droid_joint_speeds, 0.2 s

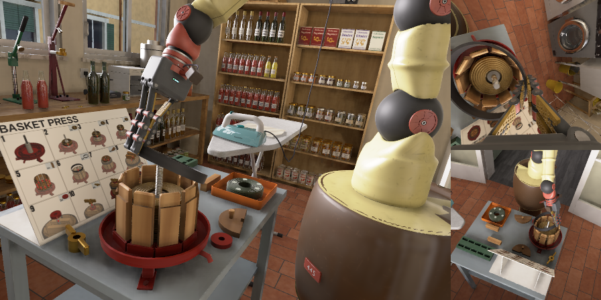R joints 23 6 21 107 38 33 11, 596 -139 277, 40 20 -89, 81 39 45, 4. Torso joints 255. Base. Camera 644 467 460, -36 -89 -29, -93 34 11

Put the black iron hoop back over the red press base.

[-0.31, 0.46, -0.24, -0.28, -1.17, 0.20, 1.29, 1.00, 0.000, 0.000, 0.000, 0.00]
